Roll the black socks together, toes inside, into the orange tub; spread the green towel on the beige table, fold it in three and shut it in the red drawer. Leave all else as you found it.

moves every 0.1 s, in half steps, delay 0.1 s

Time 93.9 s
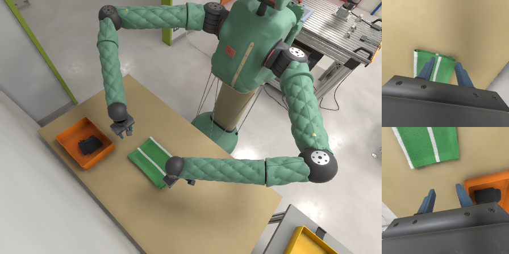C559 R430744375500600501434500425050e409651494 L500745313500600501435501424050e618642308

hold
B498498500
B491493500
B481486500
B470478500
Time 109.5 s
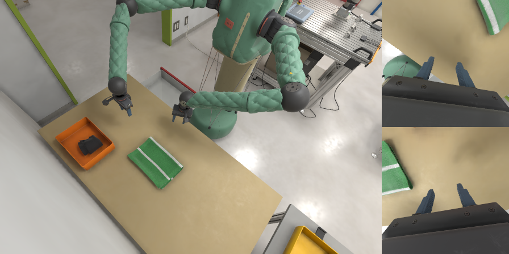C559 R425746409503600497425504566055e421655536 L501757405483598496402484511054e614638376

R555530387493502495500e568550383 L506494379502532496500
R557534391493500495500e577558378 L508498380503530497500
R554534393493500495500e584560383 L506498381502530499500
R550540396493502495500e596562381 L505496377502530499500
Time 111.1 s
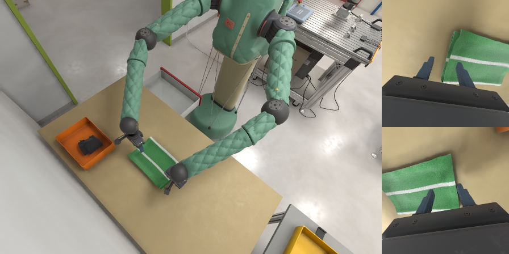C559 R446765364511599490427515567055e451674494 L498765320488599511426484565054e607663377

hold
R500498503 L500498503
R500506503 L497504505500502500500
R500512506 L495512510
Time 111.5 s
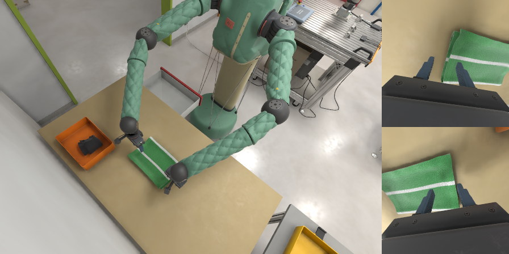C559 R446764364510599490427515567055e451674494 L498765320488599510426484566054e607663377

R501524510 L492524515
R502536514 L489534520499500498500
R503544513 L485540523499502498500
R502540511502500499500 L485538523
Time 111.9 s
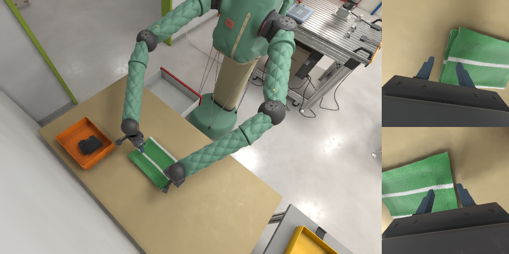C559 R446770366511599490427515567055e451678494 L496770322489599511427484566054e605666378

R503532510 L490532519
R502520509499498498489 L493518514498500501490
R504506505 L493506511
R506500500500500500473 L492500512499500498474
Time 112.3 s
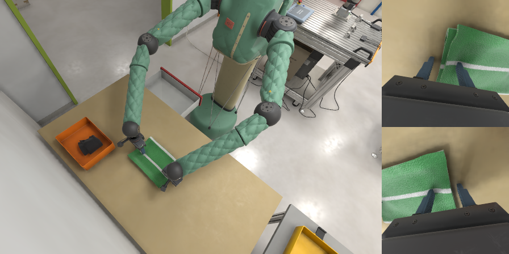C559 R447778367512599490427516566055e453683494 L494778325488599510427485567054e602670379

R510500497 L489500515
R510502494501500502490 L492502512499500498490
R515502490500500500490 L490504513500500500490
R515502490500500500490 L490504513500500500490
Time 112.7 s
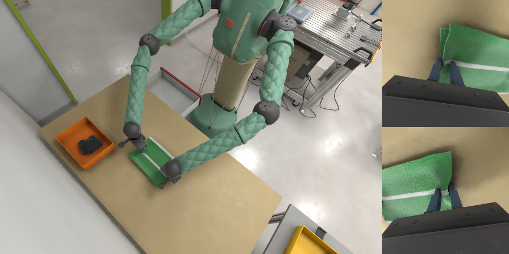C559 R449777365512599490427515566019e454683493 L492777328489599510427485567020e601670379

R513504491500500500490 L489504515500500500490
R512504495500500500493 L489506515499500498493
R509504498500500500493 L492506509499500498493
R506504500500500500494 L497510508500502500495
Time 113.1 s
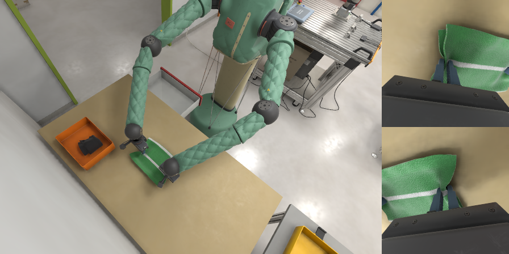C559 R451777363512599490427515567011e457684490 L490776330489599510427485567008e599670380

R503504500500500500495
R503504500500500500495
R503504503500500500495
hold
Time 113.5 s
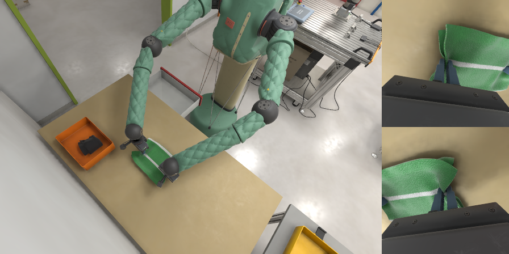C559 R451777363512599490427515567008e458684490 L489776330489599510428485567007e599671380

hold
R502494506 L501504507
R502482511 L502490511
R502462517 L502470517
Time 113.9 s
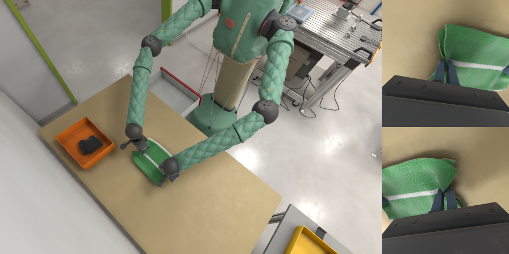C559 R451777363512599490427515567008e457684490 L489776330489599510428485567006e599670380

R501442523 L502446524
R503428529 L503430531
R504428539e476470518 L504428539
R504440554 L504438554
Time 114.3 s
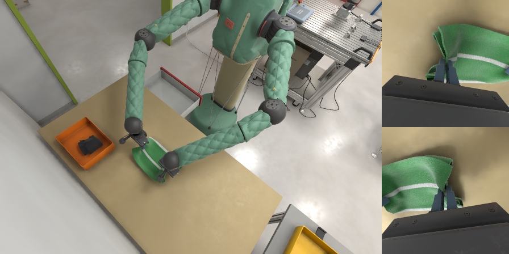C559 R452766368512599490427515567008e449678497 L489766335489599510428485567006e604663378

R505450570 L505450570
R503458587 L506460587e506476498
R504464600 L507462600e506472498
R505466607 L506466608
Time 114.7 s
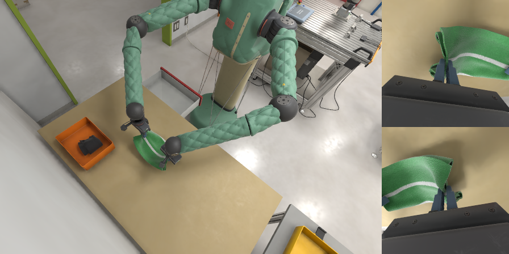C559 R452756383511599490427515567008e436669510 L491756350489599510428485567006e611654376

R507470610e453488577 L509470608
R506478605e460490574 L509478606
R506490608e465498572 L509490608
R506498608502498499500e467502575 L507496610
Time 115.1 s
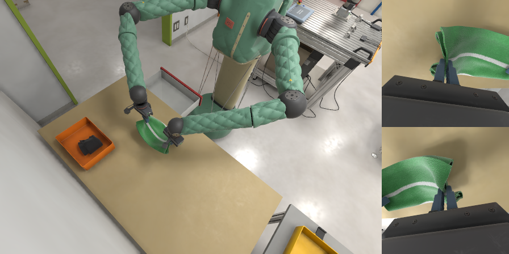C559 R454751405511599489427515567008e424664530 L492751373489599509428485567006e616647375

R506502608e472506574 L507500610
R506502611e472504582 L508502611
R506502611e475500582 L507500610
R506504608 L509502608
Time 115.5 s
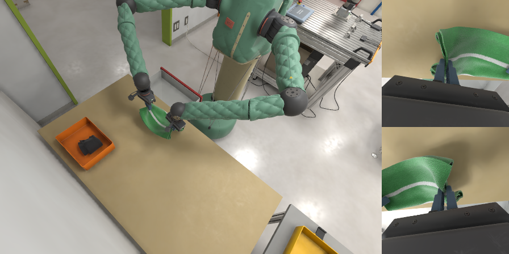C559 R455751428512599490426516566008e416662549 L494752395489599510428485567006e615643375

R507502610 L508502611502498499500
R507502610502498499500 L510502610e460502508
R507502610 L510502610e455502509
R507502610 L508502611501500502500e455504509
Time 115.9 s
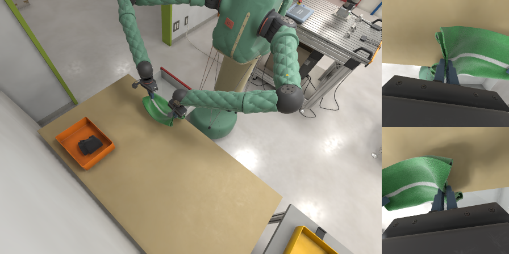C559 R456752451512599490426516565008e412661569 L495753419489599510427486567006e610642376

R507500607 L509500608
R510502607500498500500 L512502609
R509502608 L512502609500498500500
R509502608e506498590 L510502610e438510519
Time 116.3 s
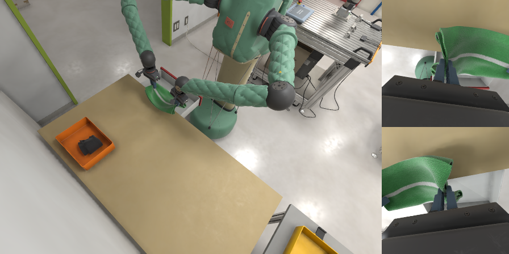C559 R458753474512599490425516565008e411661591 L497754442489599510427485566006e601641378

R509502606e509496587 L510504607e436512521
R508512598e511504580 L509514600e438522519
R508528586e513512568 L509528587e445536518
R507546570e510518549 L507546570e446548517
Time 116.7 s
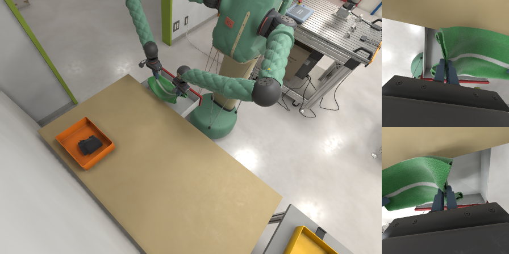C559 R459756496512599490425516565008e413660612 L499756464489599509426486566006e589642383

R507560560 L508562562
R505566551 L506568550
R506570547 L508572546e459560520
R506572534 L506572534
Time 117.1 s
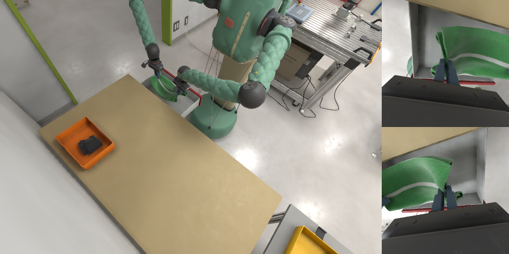C559 R460769508512599490425516565008e416664623 L499770476489599509426486566006e579653387

R505574522e500528484 L504574523
R503578510e497528471 L505578509
R503578503e497534466 L504578502
R502574499e497536466 L502574499
